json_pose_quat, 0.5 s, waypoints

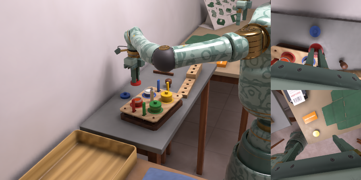R 383 -400 224, 0 0 -100, 14 -99 0, 110. L 524 377 103, 2 1 -100, 14 -99 -1, 14. Base. Camera -338 1256 705, 62 -63 -47, -73 -68 -5
{"right": {"position": [0.383, -0.400, 0.224], "rotation": [0.002, 0.997, 0.072, 0.000], "gripper": 0.110}, "left": {"position": [0.524, 0.377, 0.103], "rotation": [0.004, -0.997, -0.070, -0.013], "gripper": 0.014}, "base": [0.000, 0.000, 0.000]}

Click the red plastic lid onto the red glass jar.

{"right": {"position": [0.382, -0.400, 0.224], "rotation": [0.003, 0.997, 0.072, 0.000]}, "left": {"position": [0.442, 0.459, 0.131], "rotation": [0.004, -0.997, -0.070, -0.009], "gripper": 0.007}}
